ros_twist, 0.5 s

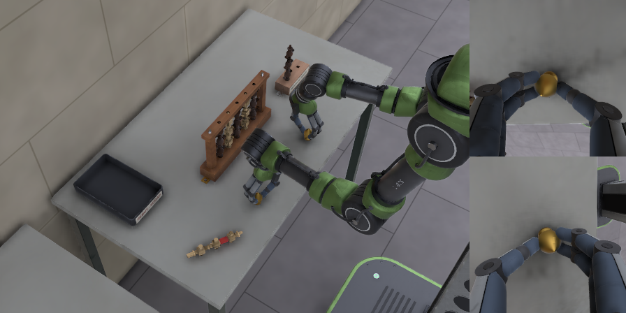R 519 -151 30, -26 3 -96, -96 13 26, 18, tips 0 -17 144, 12 18 146, -12 18 146. L 514 150 30, 11 25 -96, -40 -88 -27, 18, tips 0 17 143, 12 -18 145, -12 -18 145. Base. Camera 9 1022 1481, 35 -52 -78, -83 -56 0

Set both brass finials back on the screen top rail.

right_twist: {linear: {x: 0.000, y: 0.000, z: 0.079}, angular: {x: 0.00, y: 0.00, z: 0.00}}
right_gripper: {position: 0.003}
right_thumb: {thumb_x: 0.000, thumb_y: 0.000, thumb_z: 0.000}
right_index: {index_x: 0.000, index_y: 0.000, index_z: 0.000}
right_middle: {middle_x: 0.000, middle_y: 0.000, middle_z: 0.000}
left_twist: {linear: {x: 0.001, y: 0.000, z: 0.079}, angular: {x: 0.00, y: 0.00, z: 0.00}}
left_gripper: {position: 0.004}
left_thumb: {thumb_x: 0.000, thumb_y: 0.000, thumb_z: 0.000}
left_index: {index_x: 0.000, index_y: 0.000, index_z: 0.000}
left_middle: {middle_x: 0.000, middle_y: 0.000, middle_z: 0.000}
cmd_vel: {linear: {x: 0.000, y: 0.000}, angular: {z: 0.000}}
